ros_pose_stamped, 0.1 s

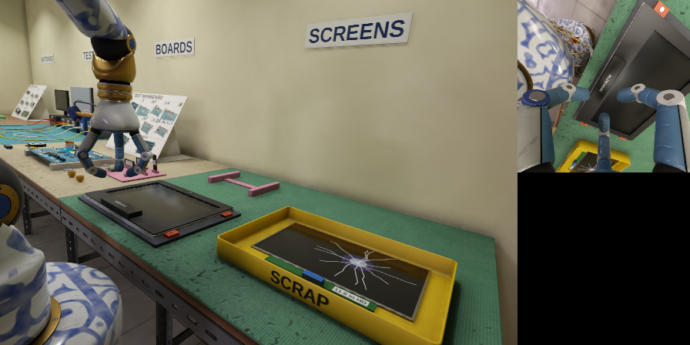R 303 154 85, 0 1 -100, 100 -1 0, 42, tips 0 -30 134, 24 15 133, -24 15 133. Base. Camera 30 -413 247, 78 59 -23, 62 -78 8
pose: {position: {x: 0.3033, y: 0.1536, z: 0.0852}, orientation: {x: -0.709, y: -0.705, z: -0.001, w: 0.004}}
gripper: {position: 0.0417}
thumb: {thumb_x: 0.0000, thumb_y: -0.0299, thumb_z: 0.1343}
index: {index_x: 0.0242, index_y: 0.0149, index_z: 0.1334}
middle: {middle_x: -0.0241, middle_y: 0.0146, middle_z: 0.1332}
base: {forward: 0.0000, left: 0.0000, turn_left: 0.000}

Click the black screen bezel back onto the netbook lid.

pose: {position: {x: 0.2937, y: 0.1539, z: 0.1130}, orientation: {x: -0.709, y: -0.705, z: 0.002, w: 0.005}}
gripper: {position: 0.0520}
thumb: {thumb_x: 0.0000, thumb_y: -0.0340, thumb_z: 0.1341}
index: {index_x: 0.0295, index_y: 0.0183, index_z: 0.1342}
middle: {middle_x: -0.0293, middle_y: 0.0179, middle_z: 0.1340}
